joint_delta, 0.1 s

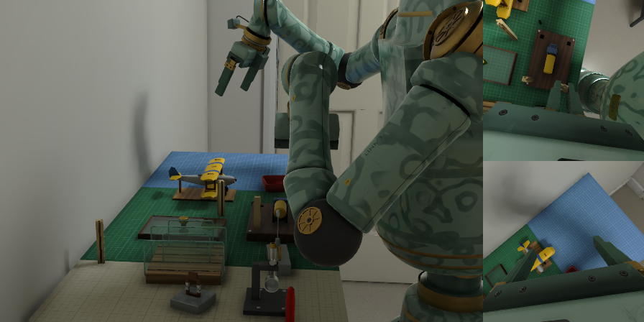R joints 36 65 -7 124 110 -138 -72, 452 -427 235, 41 -20 -89, -44 -90 -1, 110. L joints 43 13 -55 135 107 -139 -127, 284 -21 133, 0 -43 -90, -100 1 0, 12. Torso joints 318. Base. Camera 324 1059 429, 7 -97 -25, -100 -7 1

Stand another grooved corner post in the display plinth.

R501501500500501500500500 L419495518487426500419489 B500500500
